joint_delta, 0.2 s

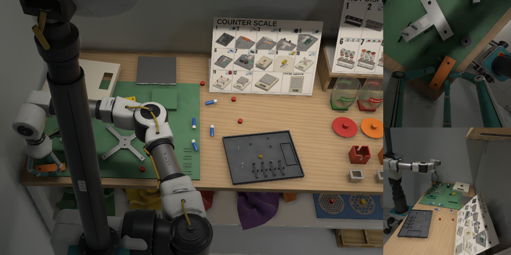R joints 92 -15 -92 72 -94 88 75, 410 286 807, 0 0 -100, -98 -21 -1, 34, tips 0 -44 199, 12 7 200, -11 6 200. Torso joints 256. Base. Camera -349 -182 2161, 59 -1 -81, 5 -100 5

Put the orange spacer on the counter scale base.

R500497498496500503499501t500498500i500500500m500500500 B500500500
